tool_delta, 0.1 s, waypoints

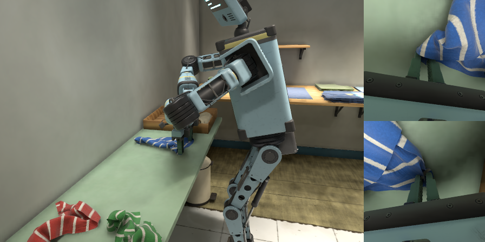R 28 535 1281, 0 100 0, 29 0 96, 9. L -22 535 1129, 1 100 0, 29 0 96, 15. Base. Camera 548, -1 32 95, 100 3 0

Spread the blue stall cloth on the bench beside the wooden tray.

R500500503500500500498 L500500502500499500493 B500500500
